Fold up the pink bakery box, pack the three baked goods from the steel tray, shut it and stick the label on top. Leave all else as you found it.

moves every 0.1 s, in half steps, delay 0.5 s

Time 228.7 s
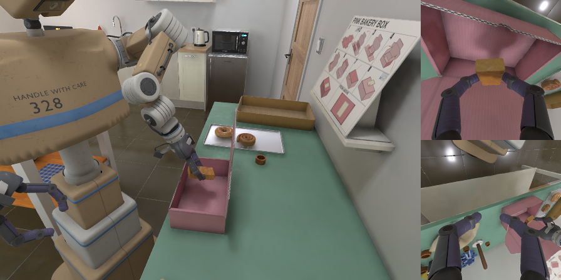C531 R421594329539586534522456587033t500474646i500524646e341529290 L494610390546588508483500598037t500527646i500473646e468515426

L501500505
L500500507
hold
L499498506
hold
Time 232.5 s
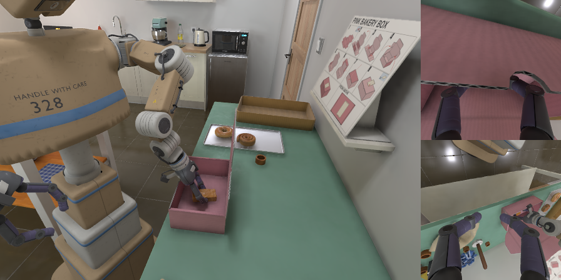C531 R421594329539586534522456587033t500474646i500524646e341529290 L496635390547588506487500599040t500528646i500472647e472537424

L496418514501516503500
L492426530501546510500e540424570
L493442547499568513500e557430608
L493458559495580513500e563450637
L498474566488584512500e562476666
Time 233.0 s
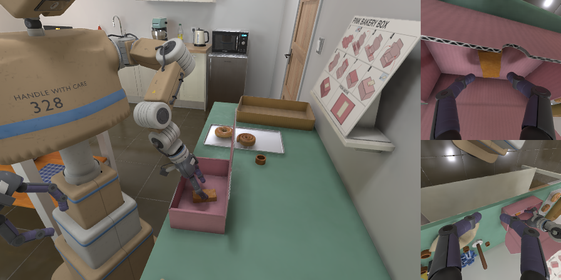C531 R421594329539586534521456587033t500474646i500524646e341529290 L496626390547588506487500599059t500538646i500463647e474533426

L503488569481582509500e555512699
L508498570474580508500e537556728
L511502569471580506500e505580728
L513504565464578498500e472588706
L514506555454570487500e450588668
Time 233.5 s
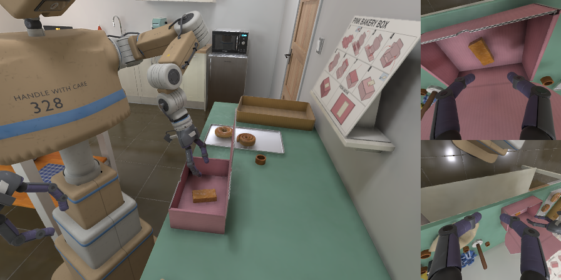C531 R421594329539585534521456587033t500474646i500524646e341529290 L495611399537591482536504593060t500539646i500462647e485516447

L514512548446564478500
L516516540442558473500
L514524524439550469500
L512534507435542464500
L504538500447528469500
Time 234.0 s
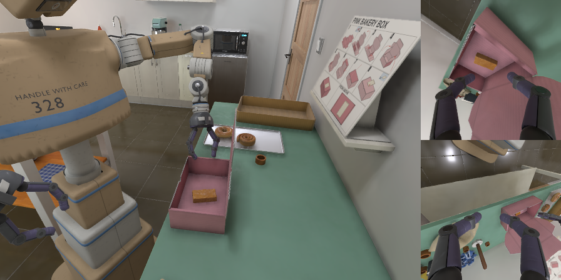C531 R421594329539586534522456587033t500474646i500524646e341529290 L496611414507582443587523544060t500539646i500462647e490528500

L496536502471514483500
L495530501
L496524500
L496524500
L496528502
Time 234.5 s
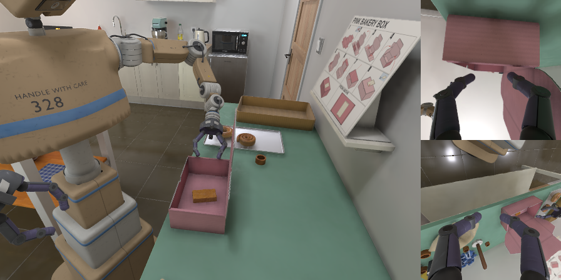C531 R421594329539586534522456587033t500474646i500524646e341529290 L500616420490543410599506491060t500539646i500462647e482544519

L495530504
L495532504
L497532505
hold
hold
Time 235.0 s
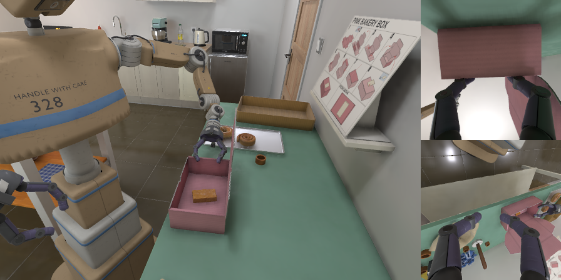C531 R421594329539586534521456587033t500474646i500524646e341529290 L500620419489535407599499488060t500539646i500462646e483551514

Li500501501
hold
L496524507
L496510507t500501501
L496494507
L494478510505498503500
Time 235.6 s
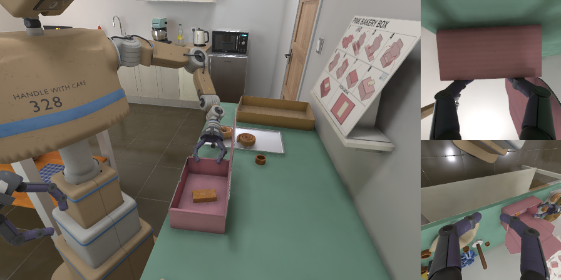C531 R421594329539586534521456587033t500474646i500524646e342529290 L500621419488534407599499487060t500538646i500461646e484552514

L495466527513498505500i500501500
L495462553525494508500
L494472554527494509500
L493484531
hold
hold
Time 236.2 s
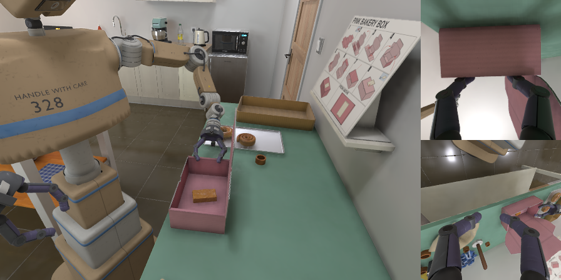C531 R421594329539586534522456587033t500474646i500524646e341529290 L500619420489537408599501488060t500539647i500462647e483550516

hold
hold
hold
hold
L496498500
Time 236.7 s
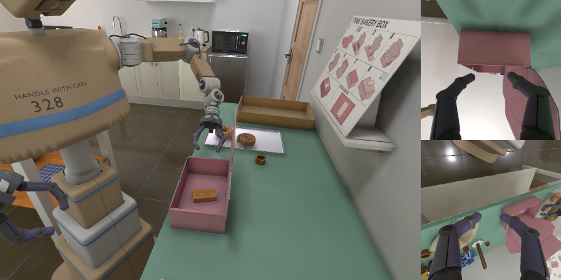C531 R421594329539586534522456587033t500474646i500524646e341529290 L499614429490550414599507492060t500539647i500462647e477543525

hold
hold
hold
L504496525508492502500t500511500i500488500
L510498557516484505500t500523500i500476500
L521498591525476505500t500522499i500477499
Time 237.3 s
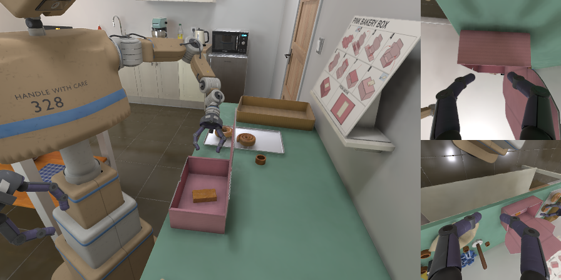C531 R421594329539586534522456587033t500474646i500524646e341529290 L499614429489550414599507492060t500539647i500462647e477543525

L534498613531468507500
L547498618535464507500i500494499
L559500616537462508500
L573500605539462509500
L584500598541462510500
L594498588540462507500
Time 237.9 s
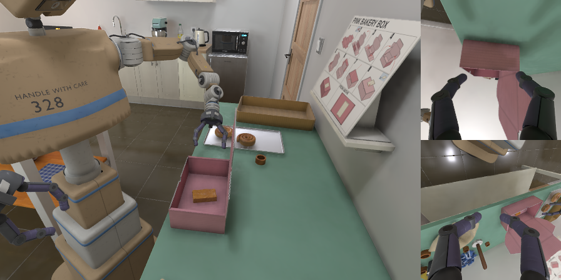C531 R421594329539586534522456587033t500474646i500524646e341529290 L502614440497558419599510503100t500559647i500443647e470541532

L602498579538462506500
L606502565535464507500
L596510550531468507500
L562524525521480503500
L526532506
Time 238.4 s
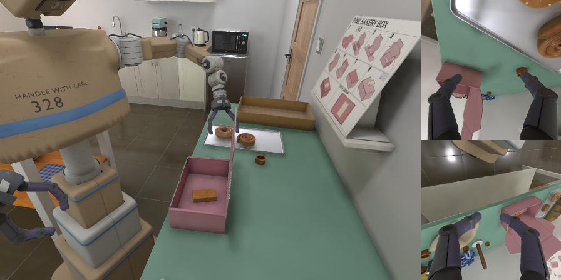C531 R421594329539586534522456587033t500474646i500524646e341529290 L519616469515581443592510539110t500564646i500437647e464540537

L505524499
L498508499
hold
hold
hold
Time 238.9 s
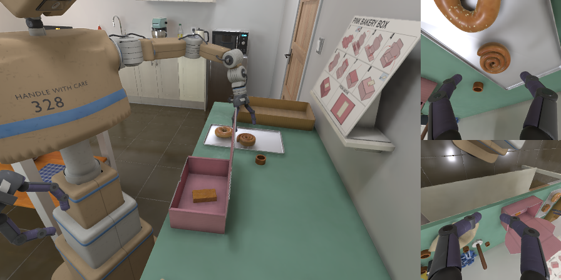C531 R421594329539586534522456587033t500474646i500524646e341529290 L544619485521594472577502564110t500564646i500437647e479538523

hold
L498496499
L499494497
hold
hold
hold
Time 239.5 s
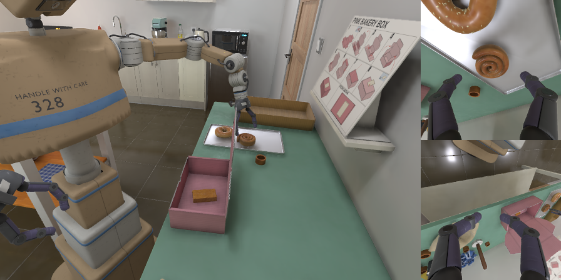C531 R421594329539586534522456587033t500474646i500524646e341529290 L545623485522594474576500564110t500564646i500437646e480539521

L499516495t500493500i500505500e511500490
L502536489e514506480
L503546490t500495500i500505500
L501546494i500505500
L499536497i500505500
L499520497t500499500i500506500
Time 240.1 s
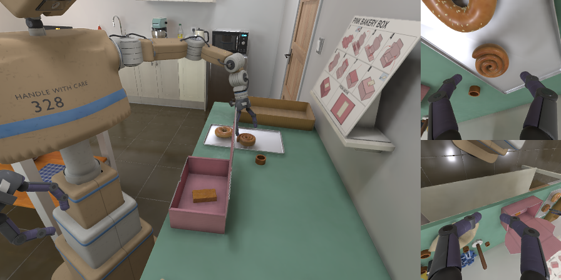C531 R421594329539586534522456587033t500474646i500524646e341529290 L545623484522594474576500564110t500563646i500437647e481539521

L498506499t500497500i500506500
Lt500496500i500501500
Lt500498501i500505501
L498498499t500495501i500511501
Lt500493501i500515501
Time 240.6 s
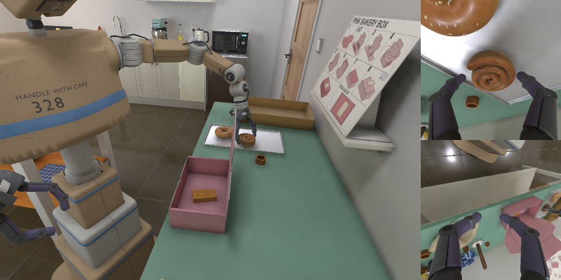C531 R421594329539586534522456587033t500474646i500524646e341529290 L546634483522594474576500564095t500557646i500445646e483542517

hold
Lt500491500i500514500
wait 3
L497488501
L496474502
L494448503t500490501i500514500
L488428505t500490500i500512499
L475420495502500501500t500491500i500510500
